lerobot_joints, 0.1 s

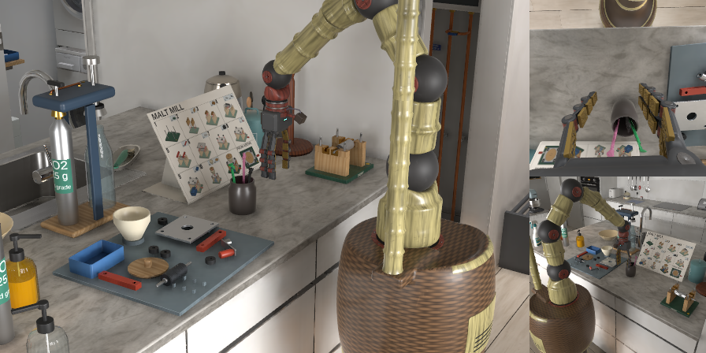R joints 9 -3 32 103 -1 47 -12, 495 -72 156, 0 -1 -100, -6 100 -1, 80. Torso joints 254. Base. Camera -794 1714 990, 56 -75 -36, -80 -60 0
{"j1.pos": 8.5, "j2.pos": -3.3, "j3.pos": 32.4, "j4.pos": 103.3, "j5.pos": -1.0, "j6.pos": 47.4, "j7.pos": -11.5, "grip.pos": 61, "t1.pos": 253.8, "forward.pos": 0.0, "left.pos": 0.0, "turn_left.pos": 0.0}

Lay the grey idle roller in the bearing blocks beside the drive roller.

{"j1.pos": 0.9, "j2.pos": -3.9, "j3.pos": 33.0, "j4.pos": 104.7, "j5.pos": 0.4, "j6.pos": 46.3, "j7.pos": -5.3, "grip.pos": 61, "t1.pos": 253.8, "forward.pos": 0.0, "left.pos": 0.0, "turn_left.pos": 0.0}
